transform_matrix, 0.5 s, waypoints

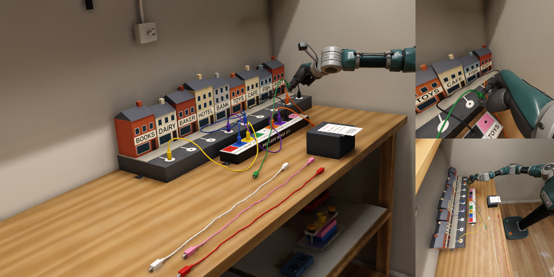R 726 -351 145, 65 18 -74, 45 -87 19, 0, tips 15 37 125, 16 58 126, 7 45 62, -10 43 56, -22 42 51. Base. Camera -160 1148 550, 62 -71 -32, -77 -64 -8
matrix: 0.609 0.449 0.654 0.726 0.454 -0.873 0.177 -0.351 0.651 0.189 -0.735 0.145; gripper: 0.000; thumb: 0.015 0.037 0.125; index: 0.016 0.058 0.126; middle: 0.007 0.045 0.062; ring: -0.010 0.043 0.056; little: -0.022 0.042 0.051
base: 0.000 0.000 0.000

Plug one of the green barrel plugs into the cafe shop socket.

matrix: 0.513 0.247 0.822 0.755 0.170 -0.968 0.185 -0.346 0.841 0.045 -0.539 0.107; thumb: 0.017 0.051 0.120; index: 0.018 0.043 0.120; middle: 0.007 0.045 0.063; ring: -0.011 0.043 0.055; little: -0.021 0.041 0.052
